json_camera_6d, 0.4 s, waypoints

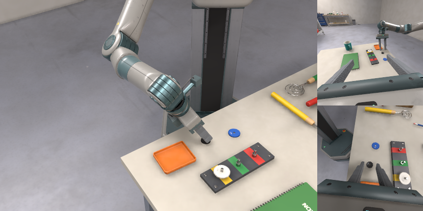R 141 86 1100, 48 48 73, 45 58 -68, 46. L 514 -37 923, -86 49 13, -31 -72 62, 128. Camera 846, -4 -75 -66
{"right": {"position": [0.141, 0.086, 1.100], "rotation": [0.752, -0.656, -0.064, 0.447, 0.580, -0.681], "gripper": 0.046}, "left": {"position": [0.514, -0.037, 0.923], "rotation": [-0.395, -0.493, -0.775, -0.315, -0.720, 0.618], "gripper": 0.128}}

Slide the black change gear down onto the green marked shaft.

{"right": {"position": [0.155, 0.103, 1.125], "rotation": [0.752, -0.656, -0.064, 0.447, 0.580, -0.681], "gripper": 0.046}, "left": {"position": [0.514, -0.037, 0.923], "rotation": [-0.396, -0.493, -0.775, -0.315, -0.719, 0.619], "gripper": 0.128}}
